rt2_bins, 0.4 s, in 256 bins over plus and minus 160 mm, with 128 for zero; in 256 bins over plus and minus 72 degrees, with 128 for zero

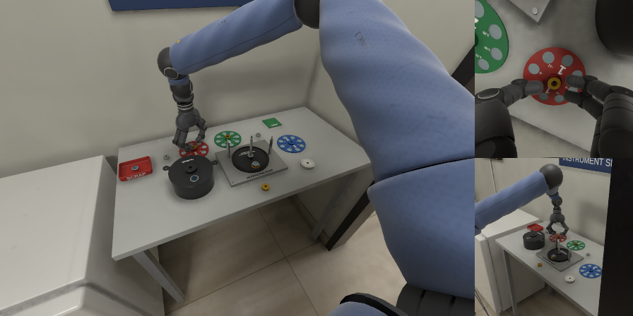R 829 13 33, 0 -1 -100, -65 76 0, 35, tips 0 -29 158, 15 28 160, -15 28 160. Base. Head -13 43. Camera 139 -22 568, 71 -17 -68, -23 -97 0

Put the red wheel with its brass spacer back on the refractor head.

0 128 129 127 128 129 128 196 128 128 128 128 128 128 128 128 128 128 128 128 128 128
